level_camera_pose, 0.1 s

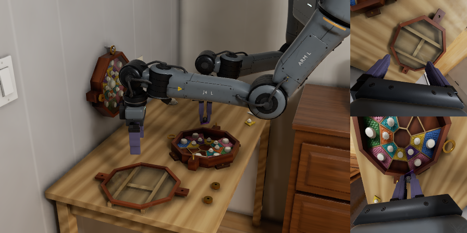R 108 635 1383, 1 100 1, -100 1 4, 15. L -111 581 1092, 0 100 0, -2 0 -100, 94. Base. Camera 719, 0 42 91, 100 0 0
R527659596501600501400501504015 L472645523500600500498500400094 B500500500

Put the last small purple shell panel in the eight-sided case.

R522659582500600500402500482000
